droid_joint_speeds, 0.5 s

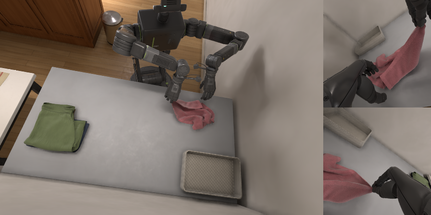R joints 137 12 -116 92 -82 81 -77, 529 -38 183, -10 6 -99, 85 -52 -12, 0, tips 17 43 125, 22 52 126, 7 50 126, -12 47 122, -27 49 110. L joints 112 54 -90 117 71 -74 57, 510 178 145, 0 -1 -100, -98 18 0, 66, tips 15 -6 125, 21 -86 125, 4 -87 125, -12 -87 122, -27 -88 109. Torso joints 188. Base. Camera 873 -311 1039, -33 20 -92, 25 96 12

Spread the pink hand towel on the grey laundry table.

[0.09, -0.02, 0.08, -0.05, 0.01, 0.06, -0.14, 1.00, 0.000, 0.000, 0.000, 0.000, 0.000, 0.000, 0.000, 0.000, 0.000, 0.000, 0.000, 0.000, 0.000, 0.000, 0.000, 0.02, 0.05, 0.01, -0.07, -0.03, -0.09, 0.08, 0.49, 0.000, -0.005, 0.000, 0.000, 0.005, 0.000, -0.002, 0.008, 0.000, 0.000, 0.010, 0.000, 0.000, 0.010, 0.000, 0.000, 0.000, 0.000, 0.000]
